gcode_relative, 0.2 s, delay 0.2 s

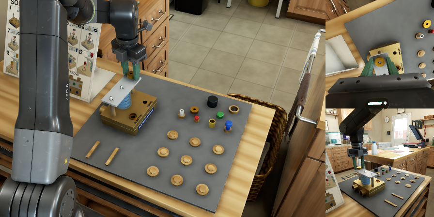R 613 122 973, 0 -1 -100, -21 -98 1, 38. Base. Camera -120 -365 1677, 63 32 -71, 44 -90 -1

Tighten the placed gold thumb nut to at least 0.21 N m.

G91 G1 X0.1 Y-0.6 Z0.1 A0.0 B0.0 C0.0 S18.9
